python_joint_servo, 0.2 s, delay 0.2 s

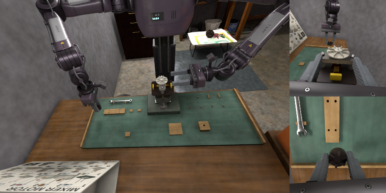R joints 105 65 -124 101 -68 2 -153, 450 -365 85, 1 -1 -100, 99 12 1, 33. L joints 80 63 -122 115 14 37 -120, 397 29 202, 3 -100 -9, -100 -3 0, 57. Torso joints 750. Base. Camera 879 -22 623, -66 -13 -74, -6 99 -13
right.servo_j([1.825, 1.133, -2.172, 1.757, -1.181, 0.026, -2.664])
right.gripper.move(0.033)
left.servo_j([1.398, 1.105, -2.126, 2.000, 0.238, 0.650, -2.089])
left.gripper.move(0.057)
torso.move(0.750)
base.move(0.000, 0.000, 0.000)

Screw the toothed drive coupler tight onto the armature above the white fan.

right.servo_j([1.978, 1.055, -2.109, 1.940, -1.337, 0.114, -2.608])
right.gripper.move(0.027)
left.servo_j([1.399, 1.106, -2.126, 2.000, 0.238, 0.649, -2.089])
